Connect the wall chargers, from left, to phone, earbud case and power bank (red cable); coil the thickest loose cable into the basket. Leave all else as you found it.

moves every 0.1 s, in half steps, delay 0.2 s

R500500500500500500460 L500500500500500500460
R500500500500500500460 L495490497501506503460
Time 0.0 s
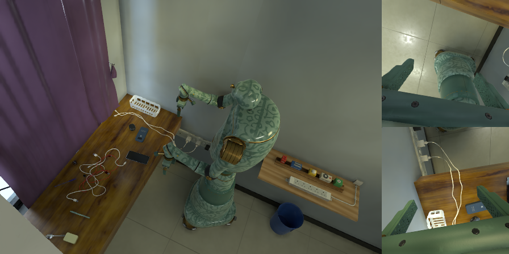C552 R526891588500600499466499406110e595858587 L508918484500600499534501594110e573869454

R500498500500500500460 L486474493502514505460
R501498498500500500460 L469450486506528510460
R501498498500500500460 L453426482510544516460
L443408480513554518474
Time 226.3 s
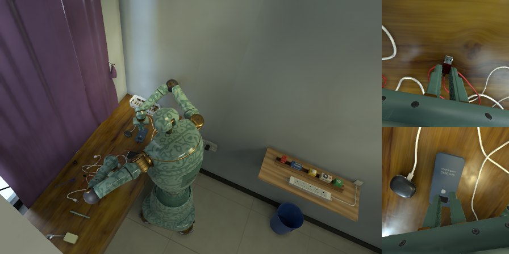C552 R453943576500600500598500518016e506851610 L416959480499600499444499417014e405881413

L462508508
L472512506
L487514503
hold
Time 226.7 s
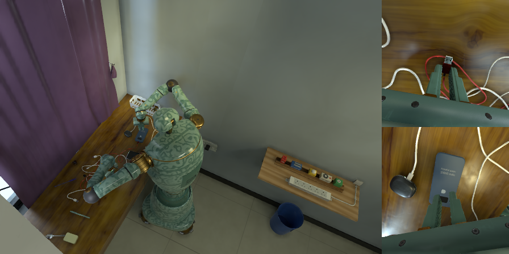C552 R453943576500600500598500518016e506851610 L408961482500600499444499417014e404883414

hold
hold
L502502501
L500504500
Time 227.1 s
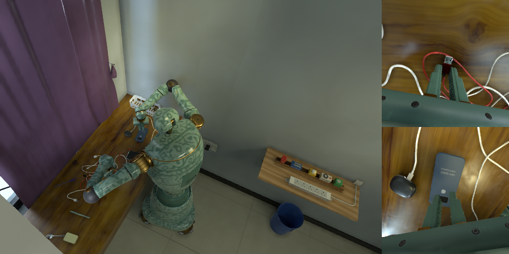C552 R453943576500600500598500518016e506851610 L408962482499600499444499417014e404883415

L501506498
L501506498
L502506501
L502506501
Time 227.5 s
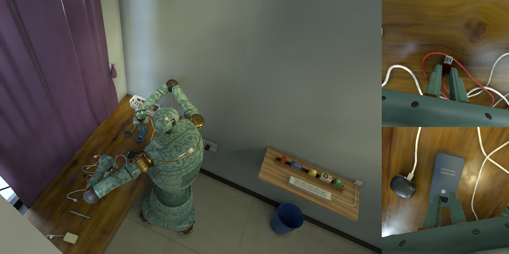C552 R453943576500600500598500518016e506851610 L408963482499600499444499417014e404884415

L501498498
hold
hold
hold
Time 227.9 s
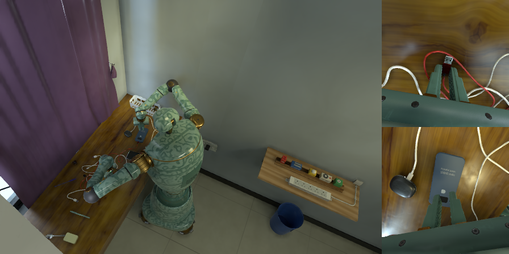C552 R453943576500600500598500518016e506851610 L408963482499600499444499417014e404884415

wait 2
L502500501500500500510
L502500501501500498504
hold
L500498500500500500500
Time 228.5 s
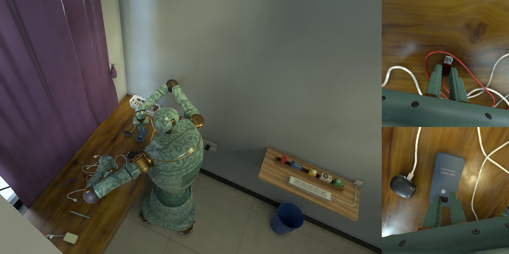C552 R453943576500600500598500518016e506851610 L408963482500600500444500417014e404884415

hold
hold
hold
L501500498
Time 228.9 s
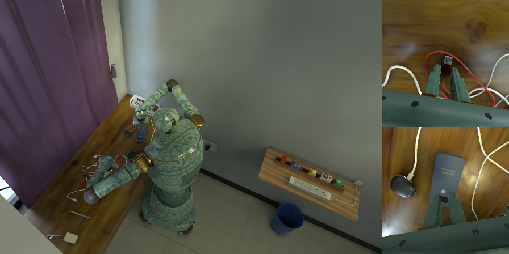C552 R453943576500600500598500518016e506851610 L408963482500600499444500417018e404884415

hold
hold
hold
L500500500
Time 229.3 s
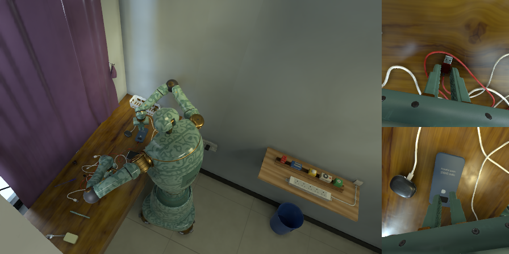C552 R453943576500600500598500518016e506851610 L408963482500600499444500417018e404884415

L500502500
L502506501
L503508499
L501506498
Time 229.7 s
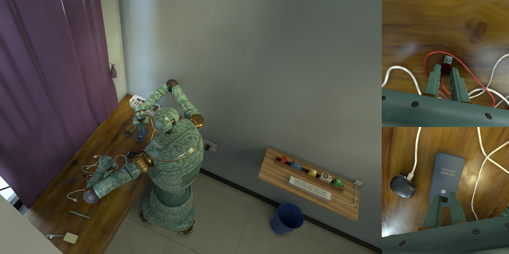C552 R453943576500600500598500518016e506851610 L408964482500600499444500417018e404884415

L500500500
hold
hold
hold
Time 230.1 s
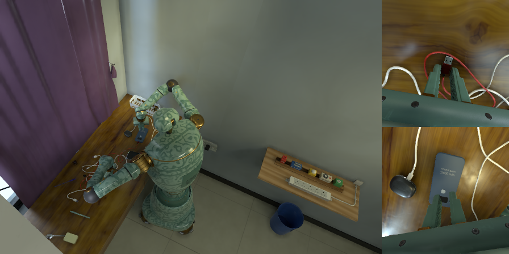C552 R453943576500600500598500518016e506851610 L408964482500600500444500417018e404884415

hold
hold
L501500498500500500496
hold
L501500498500500500496
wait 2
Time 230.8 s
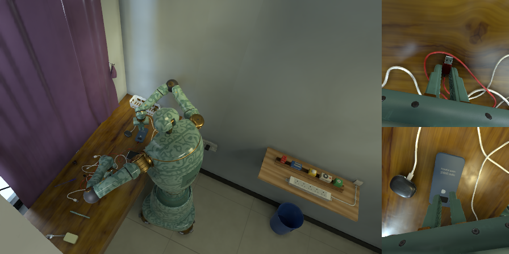C552 R453943576500600500598500518016e506851610 L408964482500600500444500417015e404884415

hold
L500500500500500500490
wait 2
L500494500
L497486501500498500500
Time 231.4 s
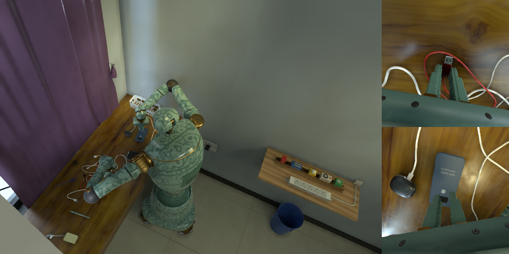C552 R453943576500600500598500518016e506851610 L408964482500600500444500417014e404884415

L495472504500494500500
L493460510500486500500
L486442518500476500500
L481426524500466500500
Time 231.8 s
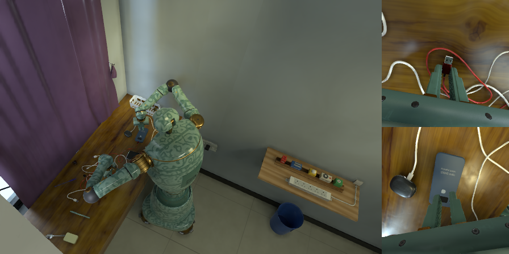C552 R453943576500600500598500518016e506851610 L407957484500600500451500413014e404882415

L480414530498454499500
L479408536498446499500
L483412543499440497500
L488420545499436497500
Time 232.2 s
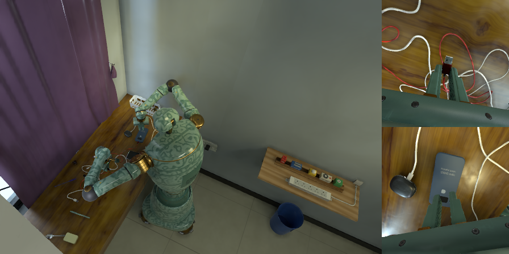C552 R453943576500600500598500518016e506851610 L403940490500600500479500402014e401881418

L494430546500436496500
L499440546501436494500
L505448547501434494500
L508454549501434494500
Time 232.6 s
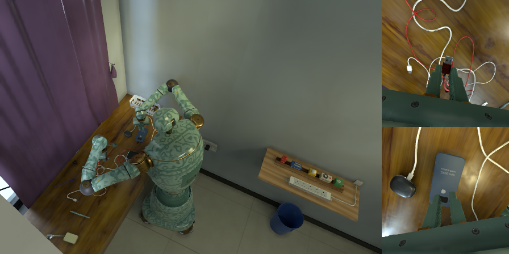C552 R453943576500600500598500518016e506851610 L401925500503600501527500404014e395881428

L510456550504434493500
L510458550505434494500
L508458549507432495500
L510462550506432496500
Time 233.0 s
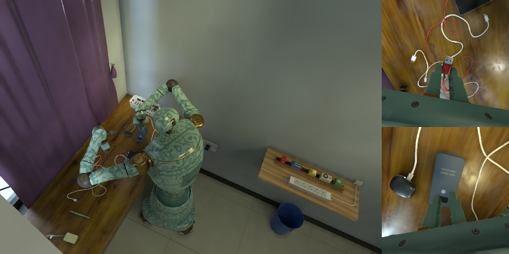C552 R453943576500600500598500518016e506851610 L402916510506600506570500428014e391878438

L511468548504434497500
L514474548504434497500
L515482546504434500500
L517488545504434500500
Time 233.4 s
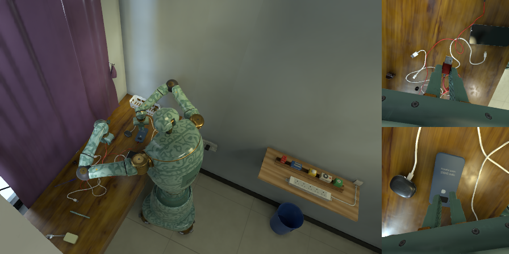C552 R453943576500600500598500518016e506851610 L405909521504599512596500471014e388873447

L519494546503434499500
L520498544500434500500
L521498542500434500500
L520498540502438501500
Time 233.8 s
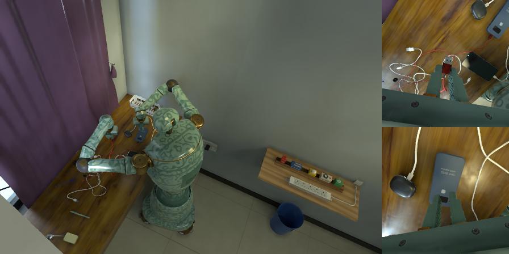C552 R453943576500600500598500518016e506851610 L408907531497599513598500521014e387868457

L517498533502448501500
L513498527500458500500
L509498518500470500500
L508500511500482500500
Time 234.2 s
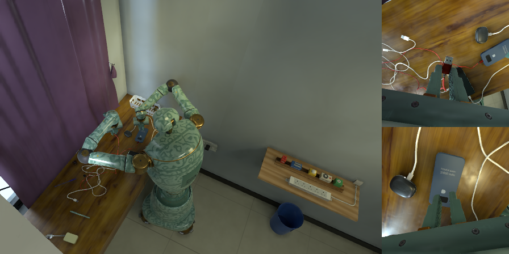C552 R453943576500600500598500518016e506851610 L412907539492599511582501558014e388862467

L504500505503492499500
hold
L501498498500500500500
hold
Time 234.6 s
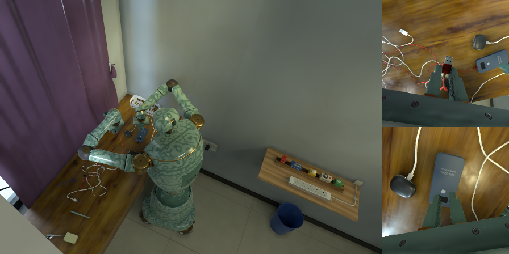C552 R453943576500600500598500518016e506851610 L413907540491599511577500564014e388861469

hold
hold
B500500499
B498500492
B494501480
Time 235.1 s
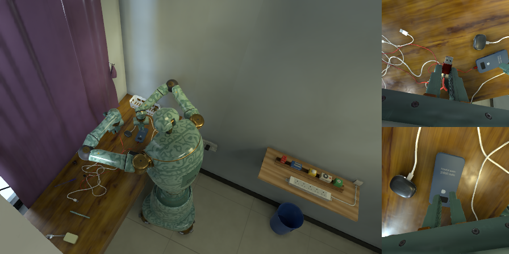C552 R453943576500600500598500518016e506851610 L413907540491599511577500564014e388861469

B490502467
B487503456
B484504446
B481505437
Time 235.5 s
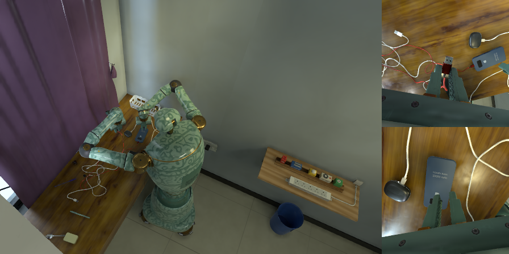C552 R462943578500600500599500510016e519851608 L419907546492599511581500558014e389861479

B479505431
B478505426
B477505423
B477506424
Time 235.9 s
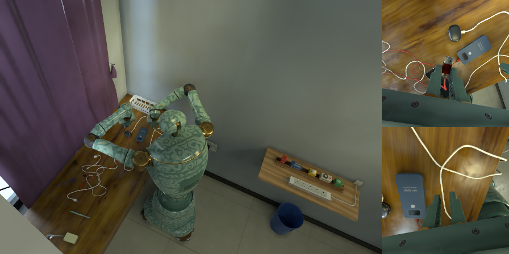C552 R488943581500600500599500488016e548851599 L439907559494599513592500539014e394861499

B478506426
B480505430
B481504436
B483503445
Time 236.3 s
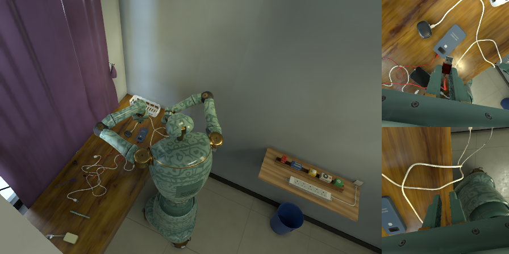C552 R511943579500600500595500468016e577851582 L459907567497599514598500520014e404861519

B487503455
B490502466
B494501479
B497501491
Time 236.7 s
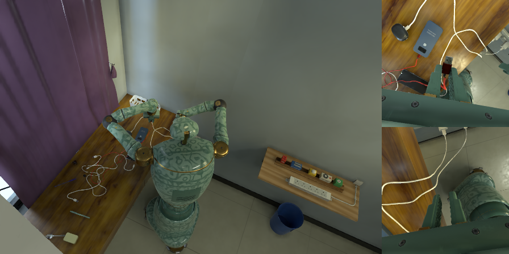C552 R530943573500600500588500453016e593851569 L476907571499599514600500503014e413861530

B499499492
B499497483
B498494471
B498492459
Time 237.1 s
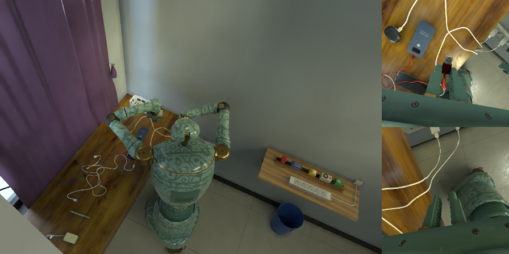C552 R533943573500600500587500451016e597851565 L479907572500599514600500500014e416861534

B497490449
B496489439
B495488432
B495487427
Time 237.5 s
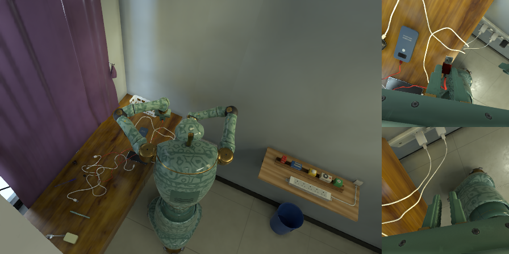C552 R556943570500600500578500437016e616851553 L502907578502599514599500485014e433861549

B495486425
B494485424
B494486425
B495487428
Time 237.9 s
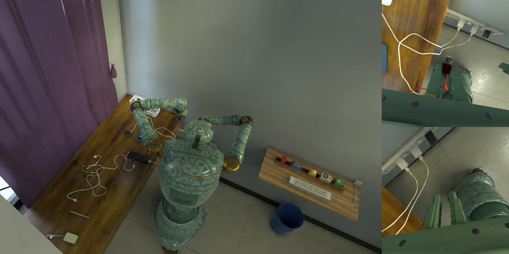C552 R582943562500600500564500423016e641851530 L531907580504599513594500466014e461861567

B496488435
B496489443
B497491452
B498493463
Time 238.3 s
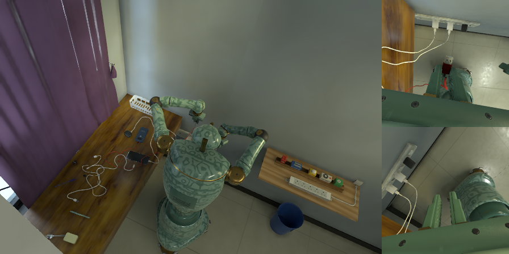C552 R608943548500600500547500412016e658851506 L561907576507599512585500447014e489861578

B498495475
B499498488
hold
hold
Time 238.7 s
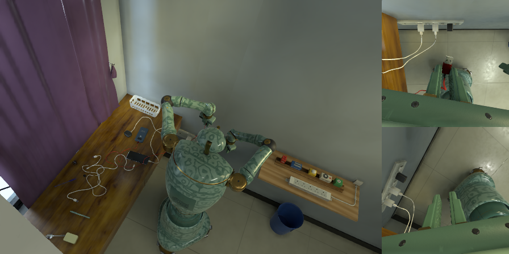C552 R619943539500600500538500407016e664851495 L576907571508599511579501439014e501861580

hold
hold
hold
hold
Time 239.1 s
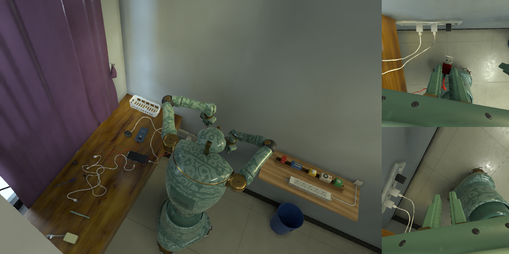C552 R618943539500600500538500407016e663851495 L575907571508599511579500439014e501861581

hold
hold
hold
hold
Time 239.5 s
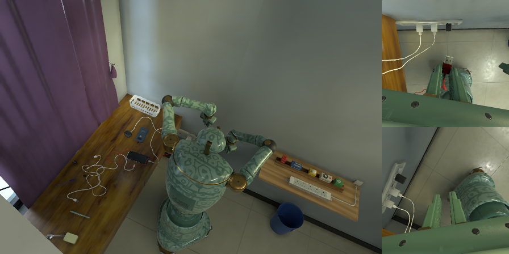C552 R618943539500600500538500407016e663851495 L575907571508599511579500439014e501861581

hold
hold
L498516499500498500500
L498538499499496502500
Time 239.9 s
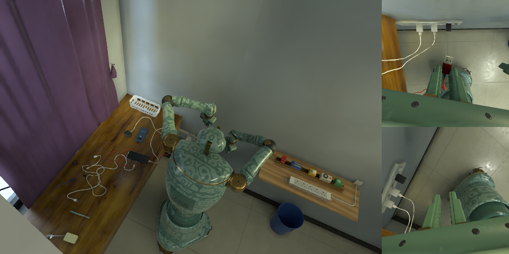C552 R618943539500600500538500407016e663851495 L575907571508599511579500439014e501861581

L499566502497494501500
L499590502496494503500
L497606501496492503500
L497612501496490503500
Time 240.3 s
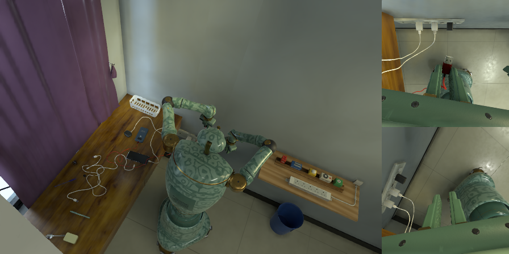C552 R618943539500600500538500407016e663851495 L575918572507599510581500441014e501869581

L496614503497490501500
L496614503497490501500
L497614501495490502500e504576488
L497614501495492502500
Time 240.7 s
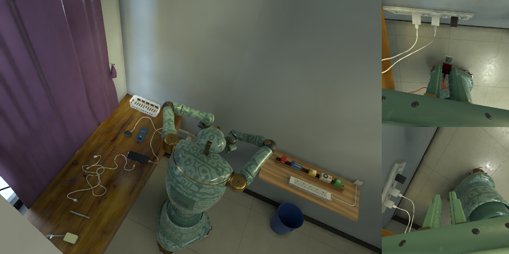C552 R618943539500600500538500407016e663851495 L575946572503600507585501448014e502883581

L497614501497492501500
L497614501497490501500
L499612502497490501500
L500610504497490501500
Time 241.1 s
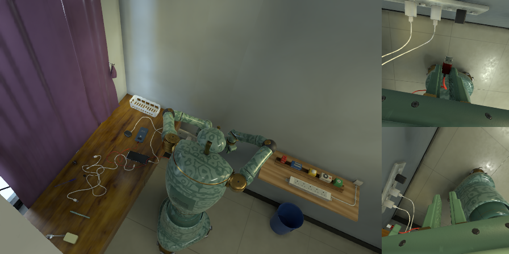C552 R618943539500600500538500407016e663851495 L574968572501600503588500453014e504898577

L501604507497492501500
L503596513498494499500
L504586518
L510578521
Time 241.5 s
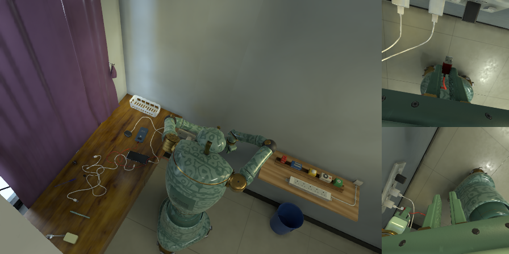C552 R618943539500600500538500407016e663851495 L574991574499600500591501459014e509910572

L511572522
L510564521
L507548517
L503530511
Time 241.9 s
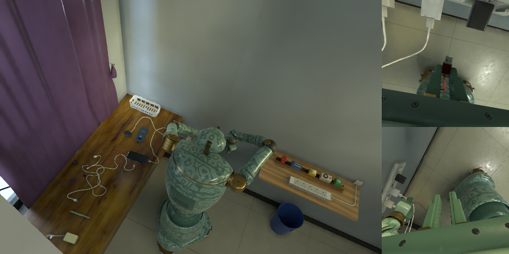C552 R618943539500600500538500407016e663851495 L576999578500600500592500460014e516918567

L504512506
L501504503
hold
hold
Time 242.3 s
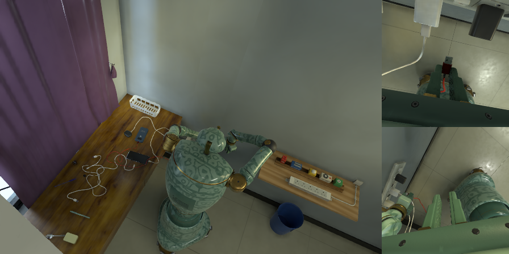C552 R618943539500600500538500407016e663851495 L577999580500600500592500460014e518920565

hold
hold
hold
L502498501
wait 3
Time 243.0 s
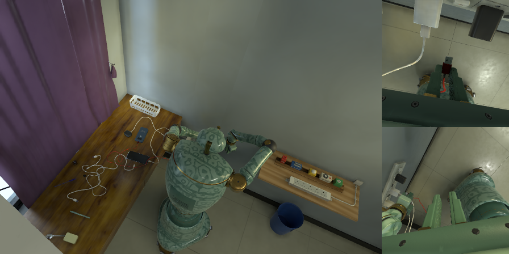C552 R618943539500600500538500407016e663851495 L577999580500600500592500460014e518920565

L505502498
L511504501503498499500
L517506502503496499500
L521508502504494497500
L525510504505494498500
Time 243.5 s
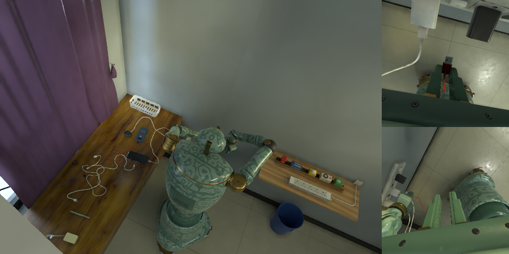C552 R618943539500600500538500407016e663851495 L579999580500600501592500461014e521921564

L525510504505494498500
L525508504505494498500
L523508503505494498500
L523508503505496498500
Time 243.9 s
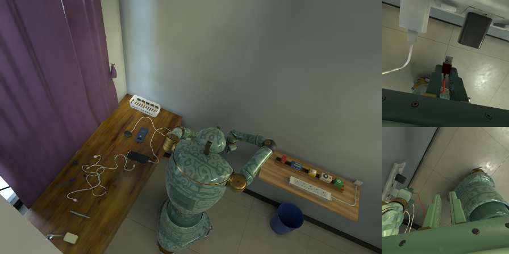C552 R618943539500600500538500407016e663851495 L585999581501600504594500465014e527923561

L525510504505496498500
L521508504504496497500
L513504502503496499500
hold
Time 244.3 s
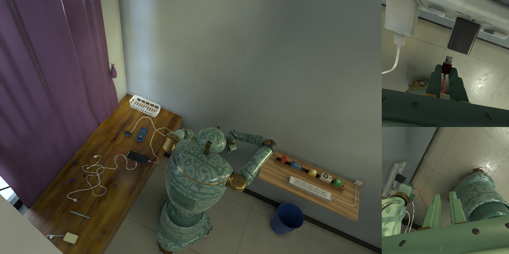C552 R618943539500600500538500407016e663851495 L589999582502600507595500468014e533924558

hold
hold
L502500501
L503500504
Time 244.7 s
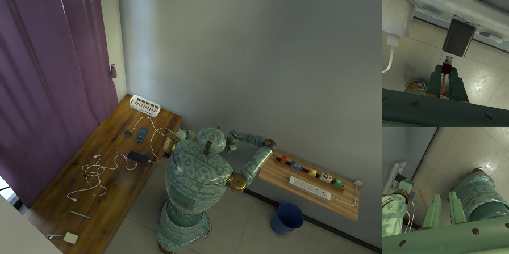C552 R618943539500600500538500407016e663851495 L590999582502600508595500470014e534924557

L503498504
hold
L501498503
L502500505
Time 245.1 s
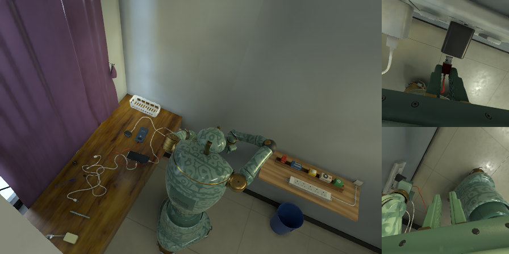C552 R618943539500600500538500407016e663851495 L591999583502600508595500470014e535924557

hold
hold
hold
L499498502
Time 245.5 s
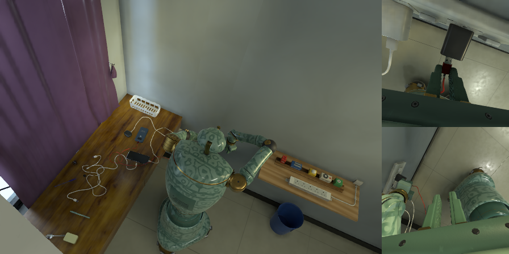C552 R618943539500600500538500407016e663851495 L591999584502600508595500469014e536924557

L501498503
hold
hold
L500498504
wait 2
L500500500
hold
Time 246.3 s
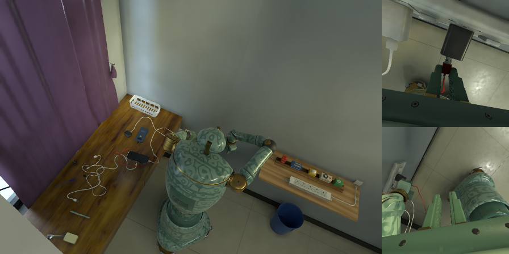C552 R618943539500600500538500407016e663851495 L591999584502600508595500469014e536924556

L499500497501500498500
L499502497
hold
L500504500503500499500
